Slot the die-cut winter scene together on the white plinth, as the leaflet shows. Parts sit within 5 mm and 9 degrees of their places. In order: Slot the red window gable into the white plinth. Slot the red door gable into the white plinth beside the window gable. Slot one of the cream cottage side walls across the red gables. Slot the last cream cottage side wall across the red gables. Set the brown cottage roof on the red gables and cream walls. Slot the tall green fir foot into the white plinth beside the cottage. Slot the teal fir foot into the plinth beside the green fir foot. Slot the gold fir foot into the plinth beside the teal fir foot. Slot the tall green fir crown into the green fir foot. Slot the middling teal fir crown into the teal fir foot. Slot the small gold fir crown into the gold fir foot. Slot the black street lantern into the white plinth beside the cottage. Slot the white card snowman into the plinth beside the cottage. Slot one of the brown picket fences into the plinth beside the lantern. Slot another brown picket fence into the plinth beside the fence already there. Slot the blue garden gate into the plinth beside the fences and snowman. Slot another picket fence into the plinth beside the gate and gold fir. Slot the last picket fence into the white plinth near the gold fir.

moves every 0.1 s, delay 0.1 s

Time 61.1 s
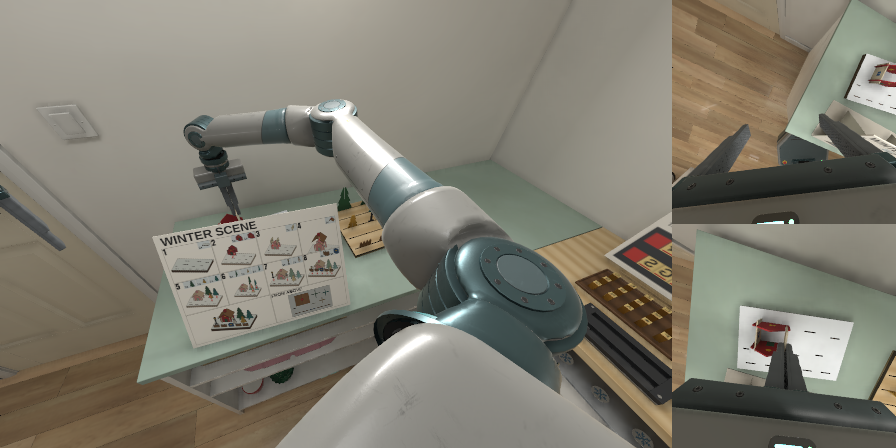C544 R417628394500600500589500545002e500550377 L357585308500600499562501579128e357530224 E453544

R501510499
R501514499
R501518499
R501521499
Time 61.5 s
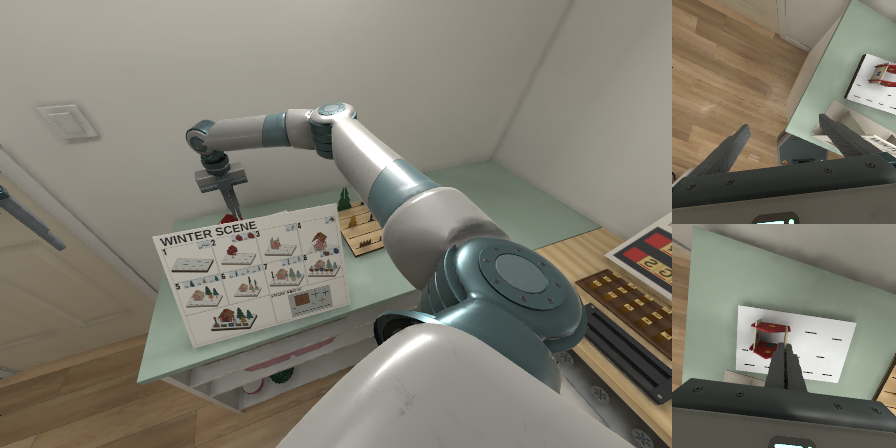C544 R417632394500600500590500545002e500553377 L357585308500600499562501579128e357530224 E453544

R501521499
R500518499
R501514499
R501508499
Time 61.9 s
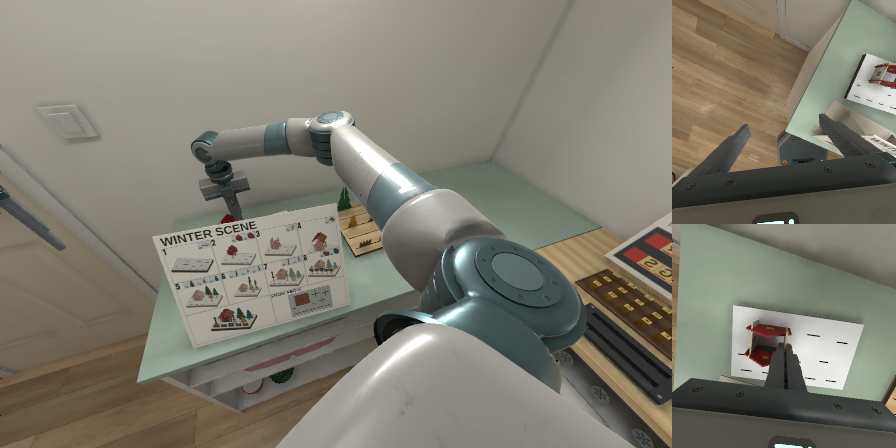C544 R417639394500600500589500545002e499557377 L357585308500600499562501579128e357530224 E453544

hold
hold
hold
R500503499
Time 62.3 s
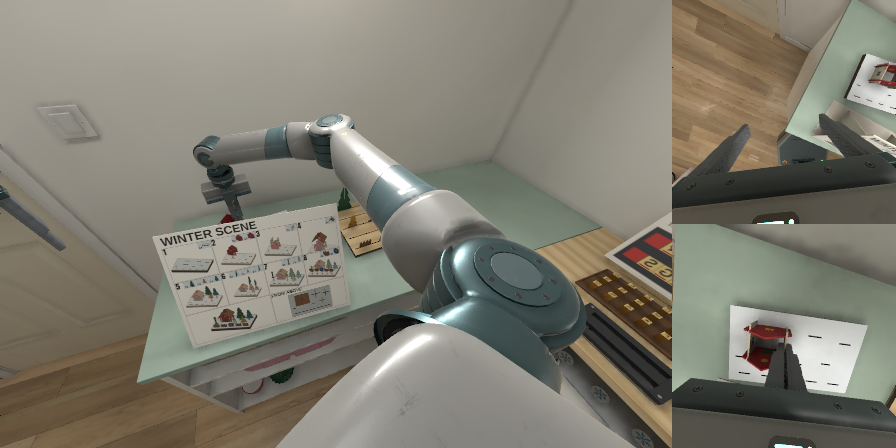C544 R417641394500600500589500545002e499558377 L357585308500600499562501579128e357530224 E453544

R500506499
R500509499
R501510499
R501509499
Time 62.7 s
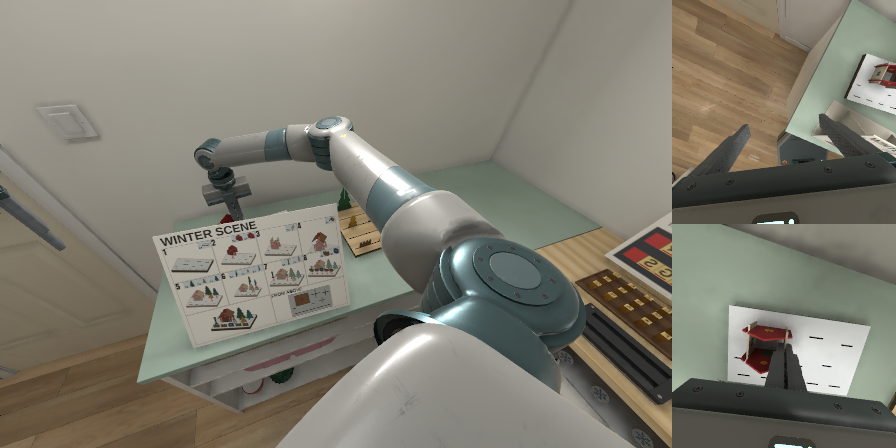C544 R417644394500600500589500545002e499559377 L357585308500600499562501579128e357530224 E453544

R501507499500500500520
hold
hold
hold
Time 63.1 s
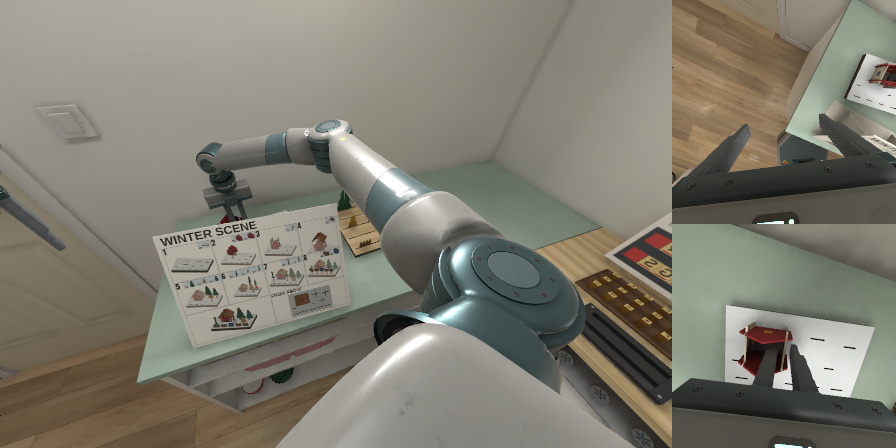C544 R417646394500600500589500545022e499560376 L357585308500600499562501579128e357530224 E453544

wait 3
R501498499
R501495499
R501486499e498491499
R501475499
R503461500500499500500
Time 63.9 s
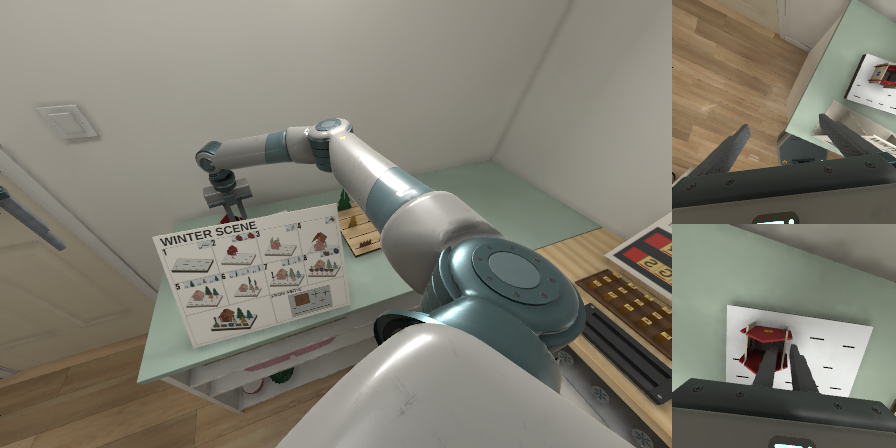C544 R417643394500600500589500545022e499558377 L357585308500600499562501579128e357530224 E453544

R508452501500496500500
R522453504500492500500
R538460508500489500500
R554471513500486500500e550484513
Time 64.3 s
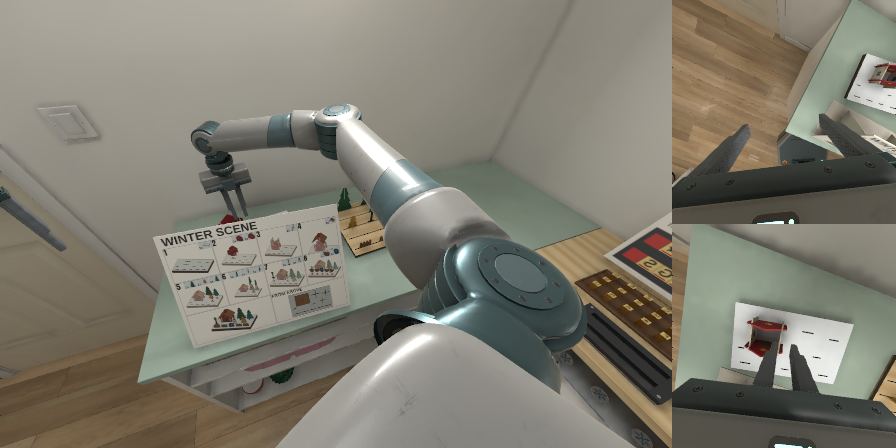C544 R422628396500600500586500551022e506551379 L357585308500600499562500579128e357531224 E453544

R562480515500485500500
R567487516499484500500
R568491516499484499500
R569495516499484499500
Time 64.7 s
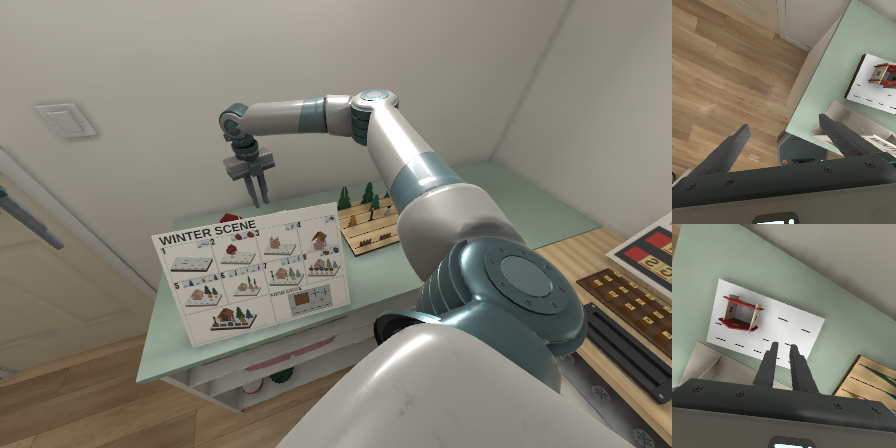C544 R443622401499600500576500565022e527547383 L357584308500600499562501579128e357530224 E453544

R569497516500484499500e558500502
R569499516500484499500e558501499
R569501516500484500500e559503496
R569502515500484500500e556506494
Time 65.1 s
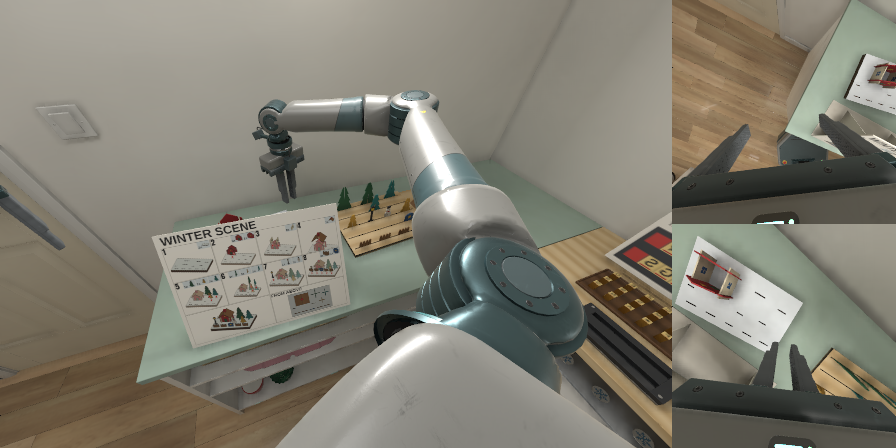C544 R466622407500600500562500578022e548548383 L357585308500600499562501579128e357530224 E453544

R569503516500485500500e555504491
R569503516500485499500
R569504516500484499514
R568504515500484499500
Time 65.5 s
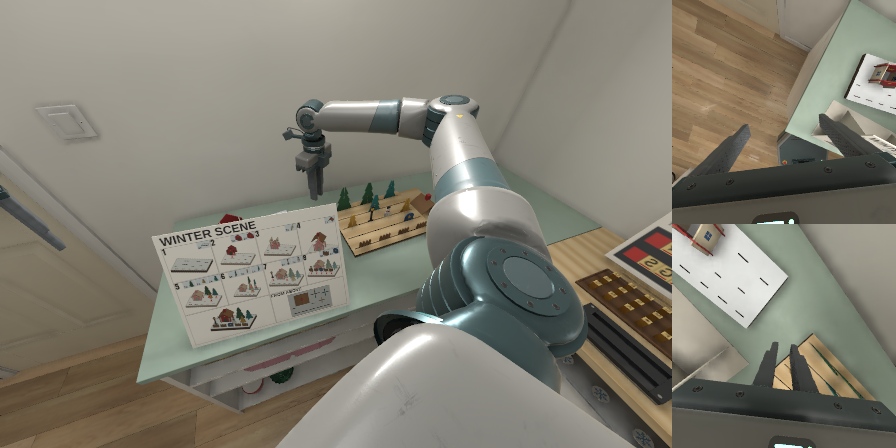C544 R489623413499600500547500588023e568549379 L357585308500600499562501579128e356530224 E453544

R569504515500484499500
R569504516500484499500
R569504516500484500500
R568503516500484500500
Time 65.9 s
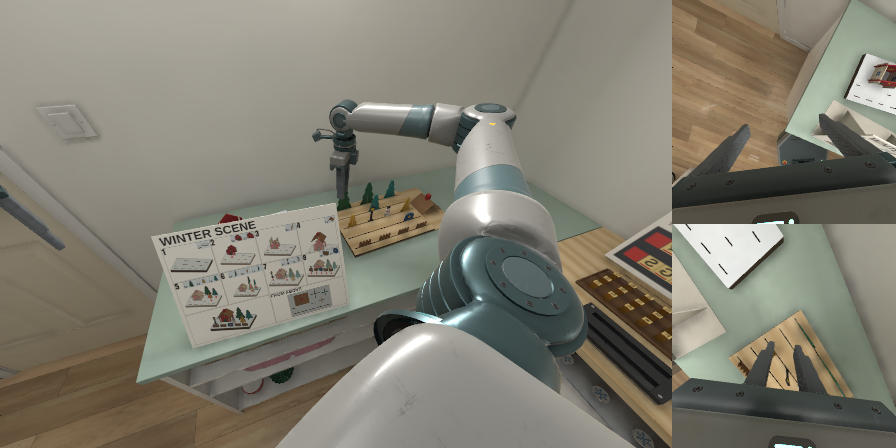C544 R511625418500600500530500596036e584552373 L357585308500600499562501579128e356530224 E453544

R568503516500484500500
R568504516501484499500
R569505516501485499500
R569505516501485499500
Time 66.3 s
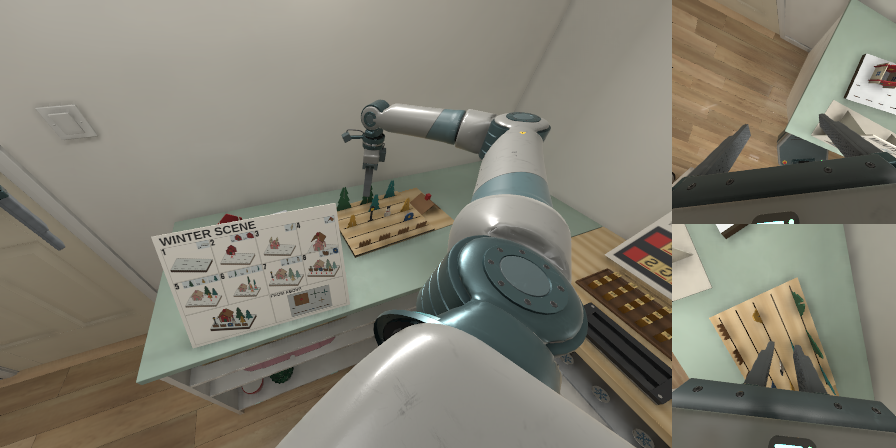C544 R534627424500600500512500599036e596554366 L356585308500600499562501579128e356530224 E453544

R569504516500484500500
R568505515500484500500
R568506515500484499500
R568506516501484499500
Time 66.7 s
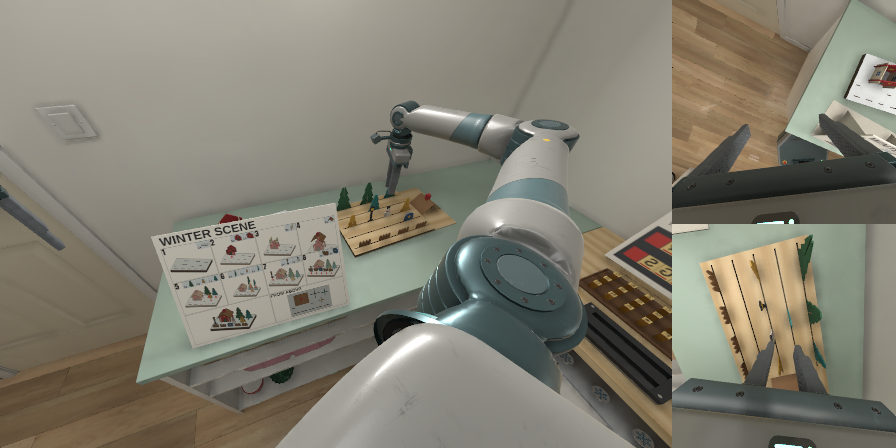C544 R556629429499600499493501600036e605555359 L356585308500600499562501579128e356530224 E453544

R568506516501484499500
R568508516501484500500
R567510515501484500500
R563512514501485500500
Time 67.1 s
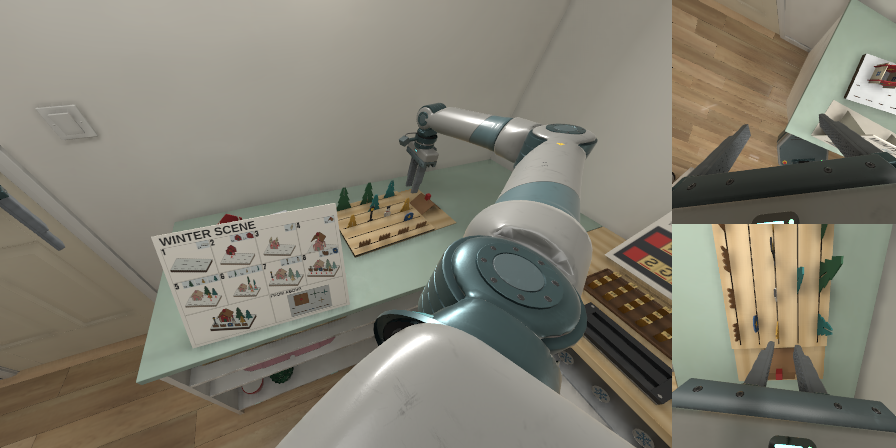C544 R579632435499600499475500597036e609555356 L356585308500600499562501579128e356530224 E453544

R556513513501487499500
R540515509501490499500
R525516505501493499500
R512511502
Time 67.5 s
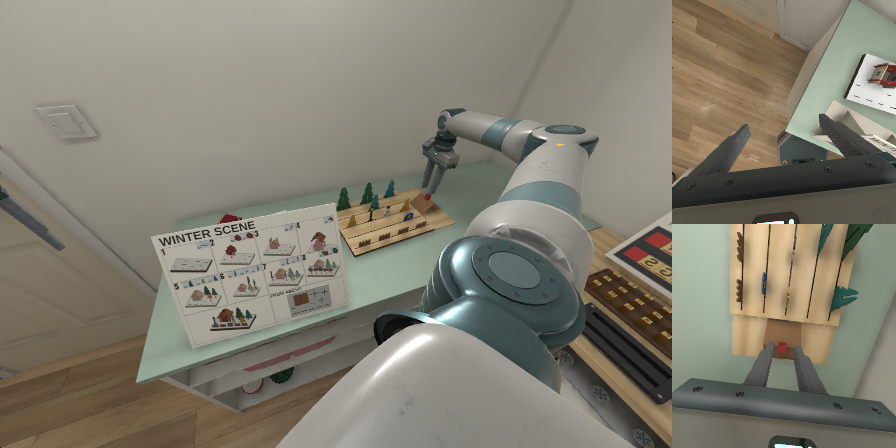C544 R594638439499600500463500593036e608555356 L356585308500600499562501579128e356530224 E453544

R505505500
hold
hold
hold
hold
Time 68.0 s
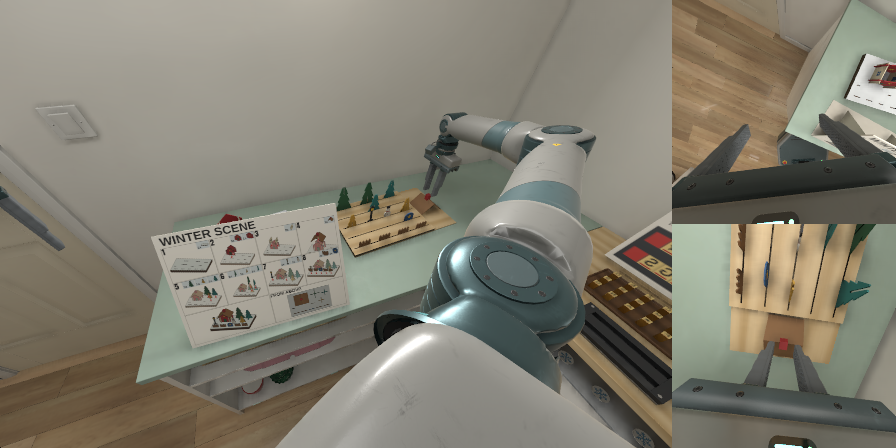C544 R595639439500600500462500592036e608555356 L356585308500600499562501579128e356530224 E453544

hold
R499499499
hold
hold
R499498498
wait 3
R500503498
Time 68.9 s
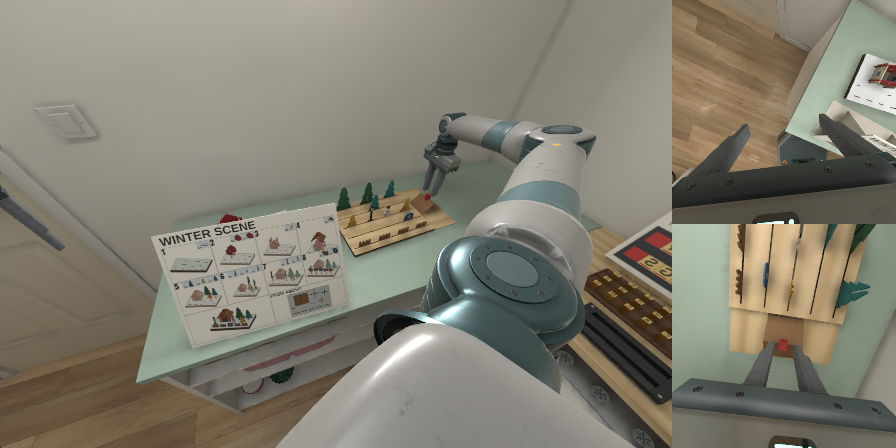C544 R595639439500600500462500592036e608555356 L356585308500600499562501579128e356530224 E453544

R501507497500501500500
R501512497
R500513497
R500511498
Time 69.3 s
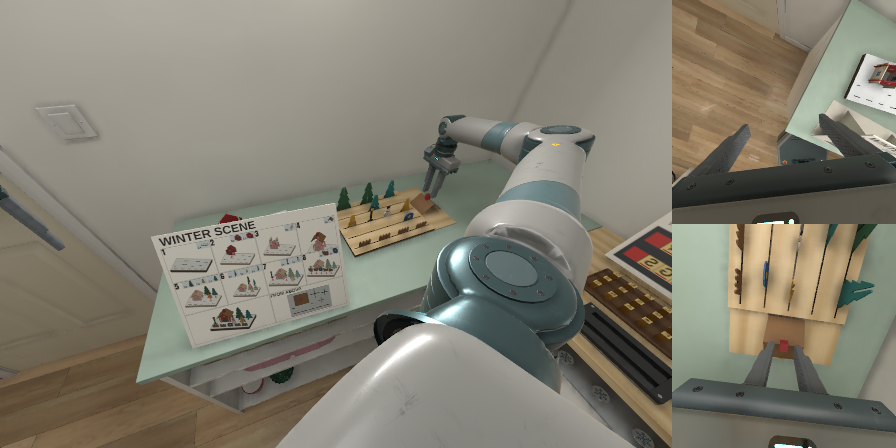C544 R595642439500600500462500593036e608556356 L356585308500600499562501579128e356530224 E453544

R500507499
hold
hold
R500499498
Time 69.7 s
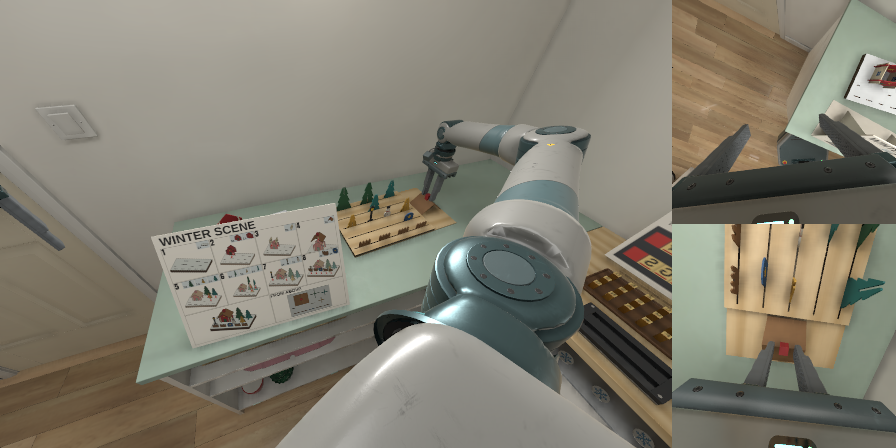C544 R595645439500600500462500593036e608556357 L356585308500600499562501579128e356530224 E453544

R500499498500500500464
hold
hold
hold
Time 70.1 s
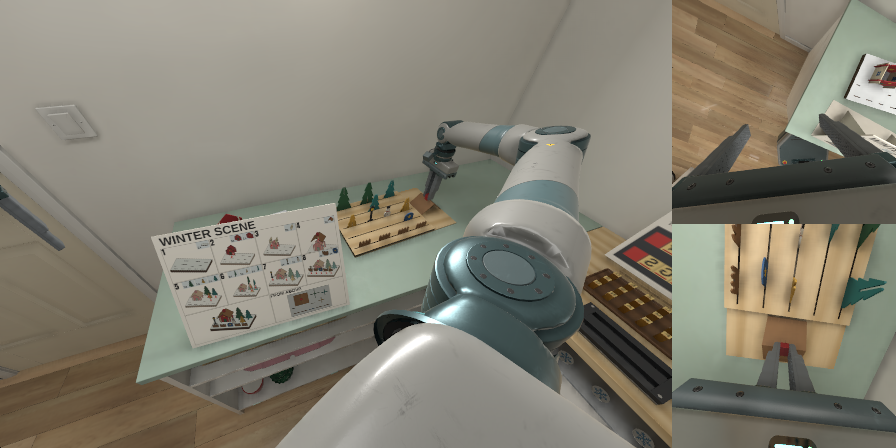C544 R595645439500600500462500593015e608556357 L356585308500600499562501579128e356530224 E453544

hold
R500498499
R500495499
R500486499
R499474498
R494459496
R487447495500499500500
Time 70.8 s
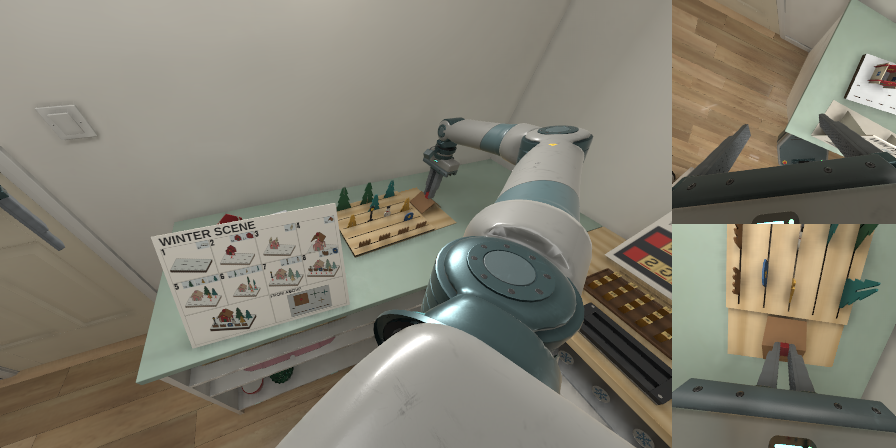C544 R595641439500600500463500593015e609555355 L356585308500600499562501579128e356530224 E453544

R474445492
R462449489501499500500
R450458485
R442467483
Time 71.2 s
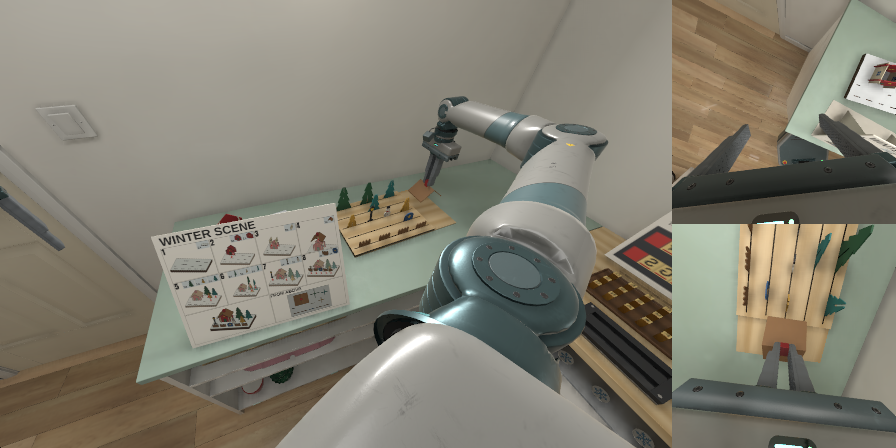C544 R586624437500600501462499592015e611554354 L356585308500600499562501579128e356530224 E453544

R437476482500499501500
R435483482501499501500
R434488481
R433491481501499501500
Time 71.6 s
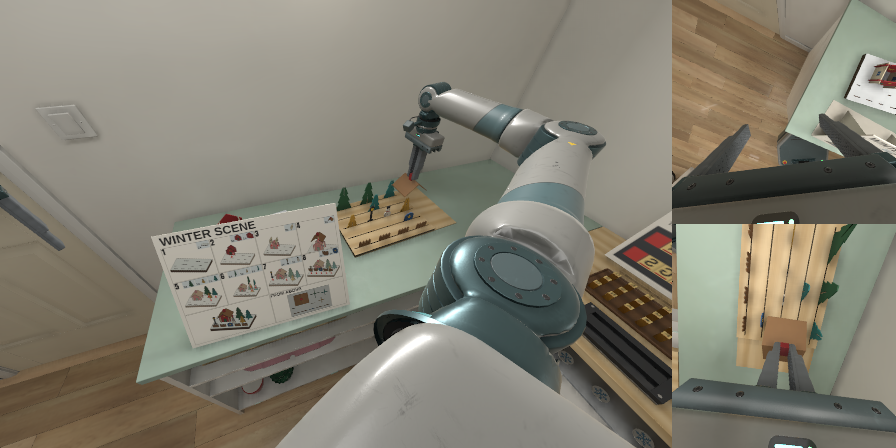C544 R565616431500600502461498592015e608553356 L356585308500600499562501579128e356530224 E453544

R432493480
R432494480501499501500
R432494480
R433494481501499501500
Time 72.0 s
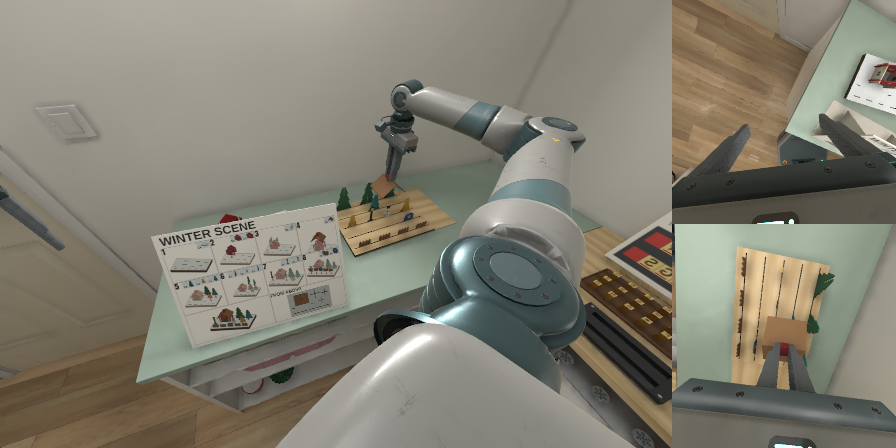C544 R543614425499600504460496592015e601553362 L356585308500600499562501579128e356530224 E453544

R433494481e467497522 Le501500503
R433494481501499502500e464496523
R433494481e461495523
R433494480501499501500e457496523
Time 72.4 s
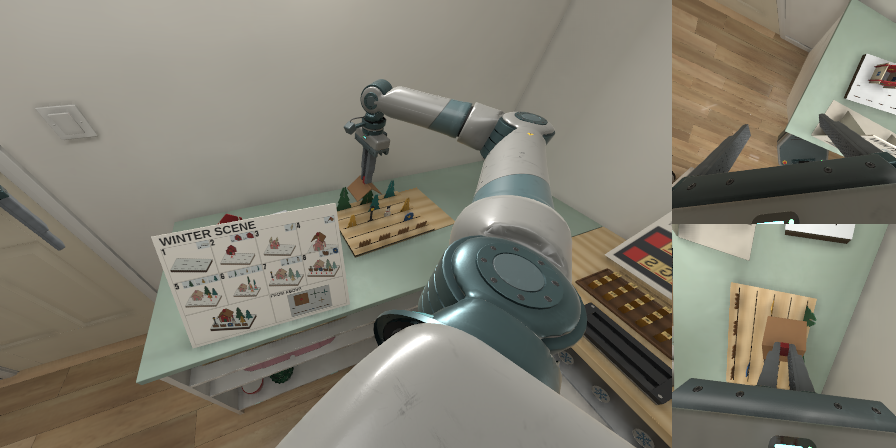C544 R520613420498600505459495591015e590552369 L356585308500600499562501579128e356530224 E453544

R433494480e453495523
R433494481501499501500
R432493481
R433494481502499501500
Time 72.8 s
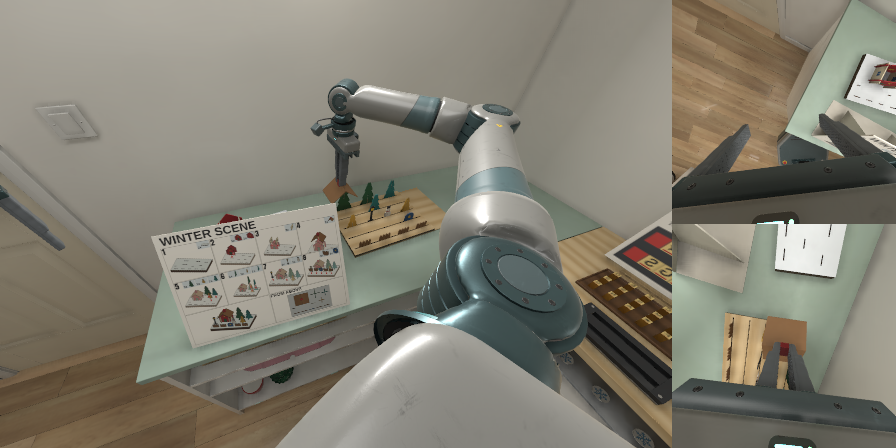C544 R498611414498600505459494591015e575551377 L357585308500600499562501579128e356530224 E453544

R433494480
R433494481
R432494481501499501500
R432494481e438496510
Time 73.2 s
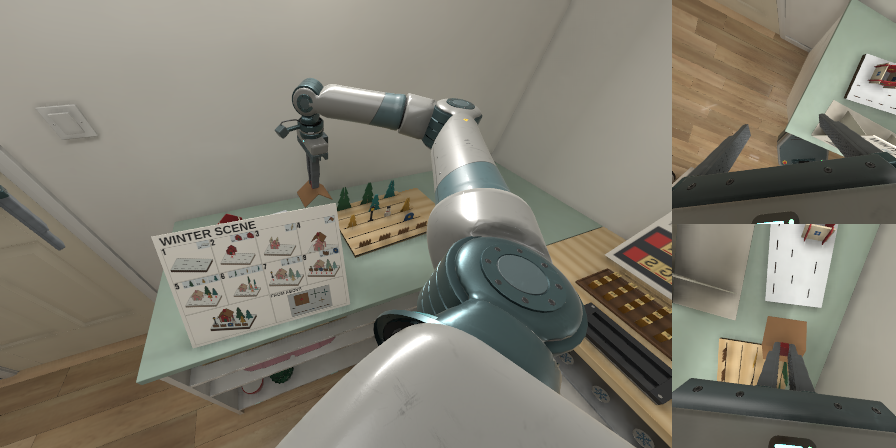C544 R476610408498600507458493590015e557550382 L357585308500600499562501579128e356530224 E453544

R432494480502499502500e438495507
R433493480e437494504
R433494480e435496501
R433494481501499501500e434496498
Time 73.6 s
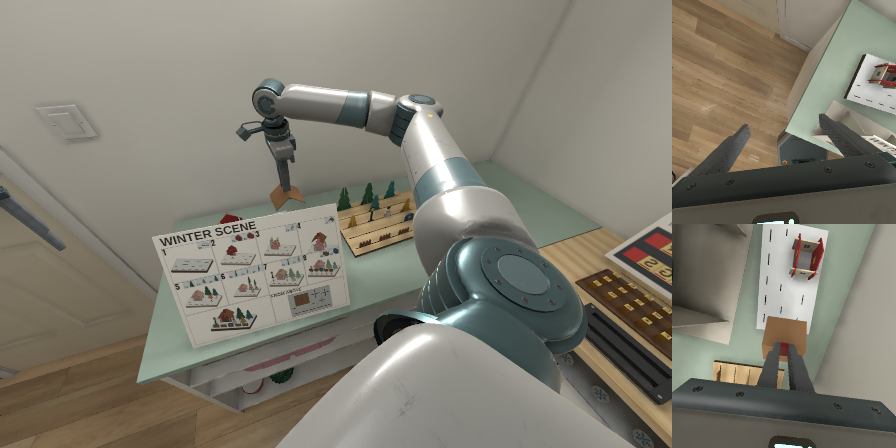C544 R453608402496600508457491590015e537548384 L357585308500600499562501579128e357530224 E453544

R433495481502499501500e434496495
R433496481e434496491
R433499480502499501500
R435502481
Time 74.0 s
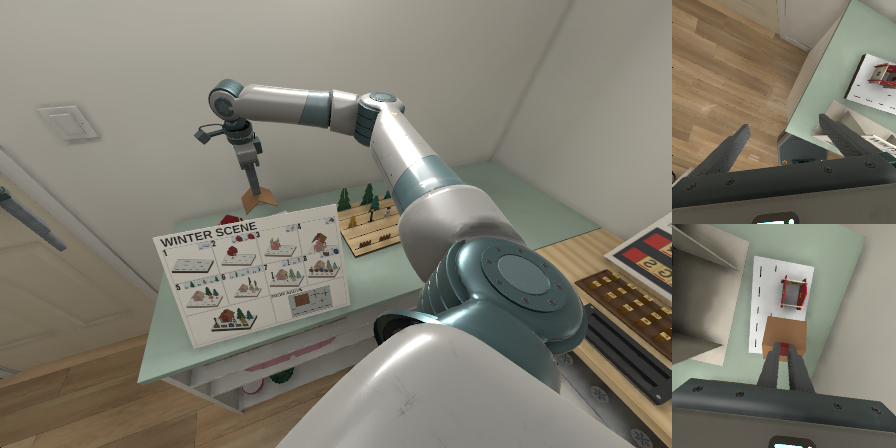C544 R431608397496600509456490589015e516547381 L357585308500600499562501579128e357531224 E453544

R440508483502499501500
R450515486
R467526490
R483534494
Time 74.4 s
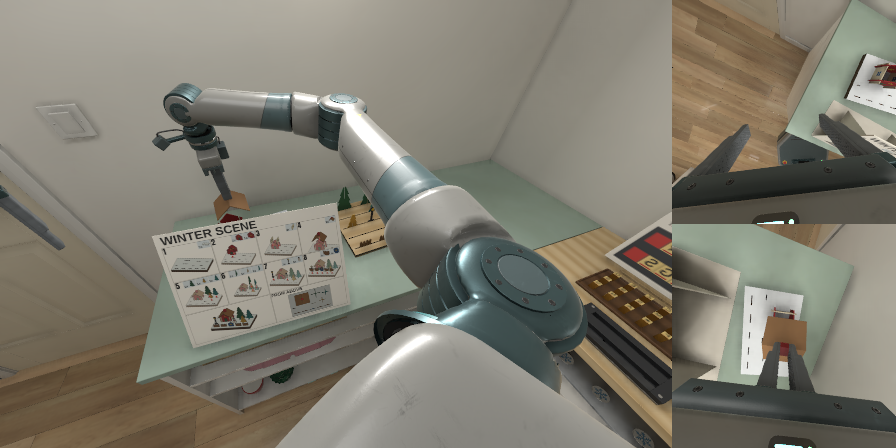C544 R412610392496599510456489589015e499549377 L357585308500600499562500579128e357530224 E453544

R494534497
R499529499e497514499
R501517499e498507499
R501508499500500501500e497504499
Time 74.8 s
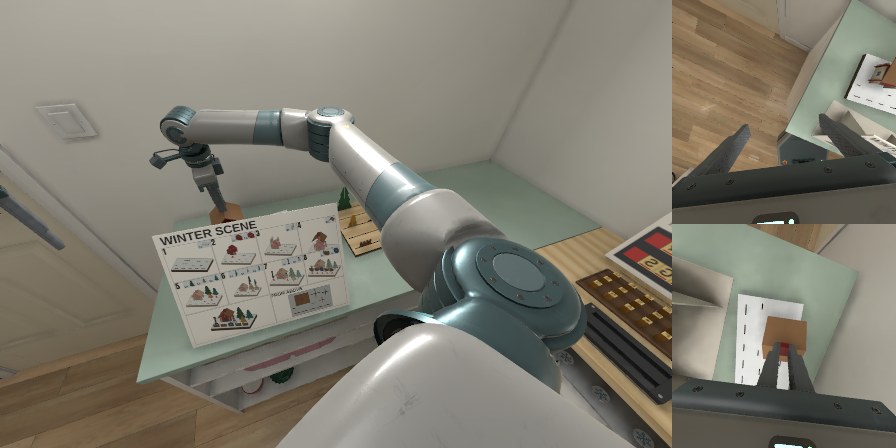C544 R409621391495599511456488589015e497554376 L357584308500600499562501579128e357530224 E453544

hold
hold
hold
hold
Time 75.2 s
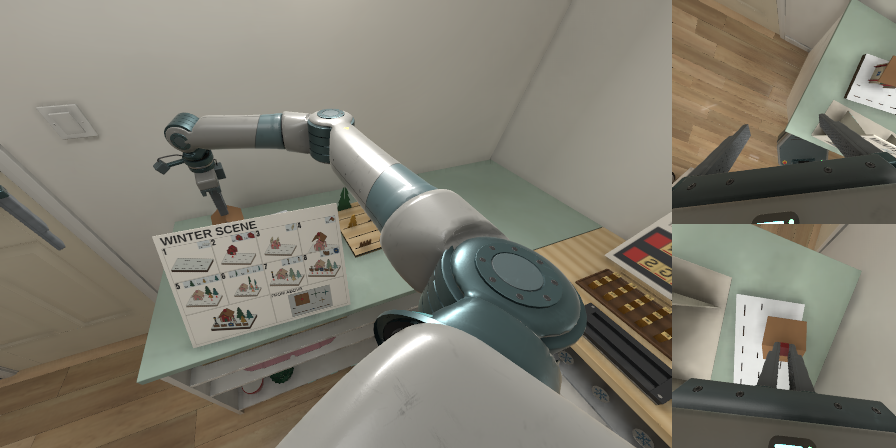C544 R409623391495599511456488589015e498554376 L357585308500600499562501579128e357530224 E453544

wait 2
R502499499
hold
R502499499
hold
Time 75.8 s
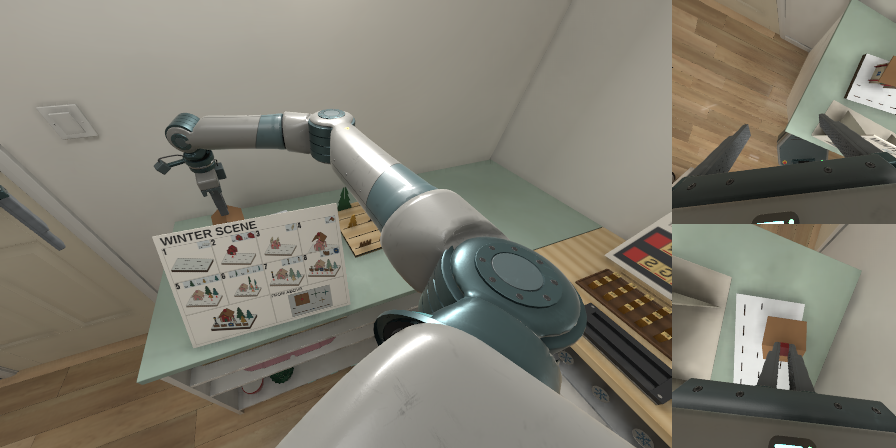C544 R409623391495599511456488589015e498554377 L357585308500600499562500579128e357530224 E453544

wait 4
R501500500
R501502500
R501504501
R501505501
R501504500
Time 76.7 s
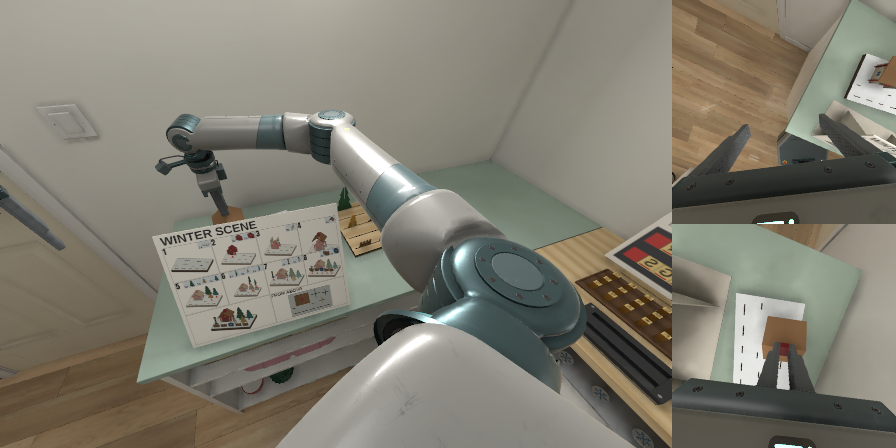C544 R409624391495599511456488589015e498555377 L357585308500600499562500579128e357530224 E453544

hold
R503500496
R504499494
R504499494
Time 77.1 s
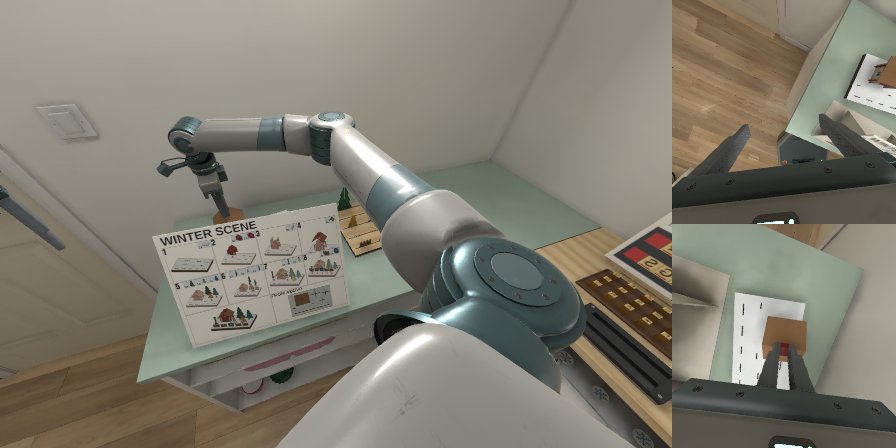C544 R410625391494599511456488589015e499556377 L357585308500600499562500579128e357530224 E453544

hold
R501500497499500499500
R500502499496500498500
R500503500493500497500
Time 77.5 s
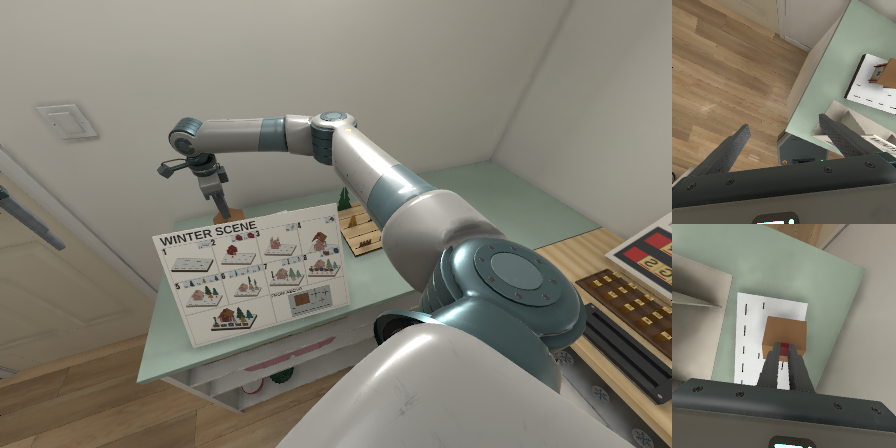C544 R410625390495599510456489589015e499556377 L357585308500600499562501579128e357530224 E453544

R499504501492500496500
R499504502494500497500
R499504502496500498500
R500504501498500499500
